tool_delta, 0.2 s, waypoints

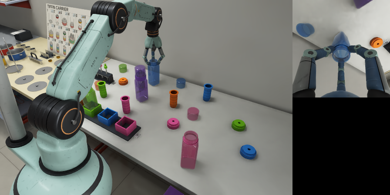R 16 526 1055, -1 100 0, -88 -1 48, 41, tips 0 -28 146, 24 14 146, -25 14 146. Base. Camera 671, -3 59 81, 100 5 0

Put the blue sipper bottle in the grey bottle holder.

R500501498500500500484t500525489i470483483m531483482
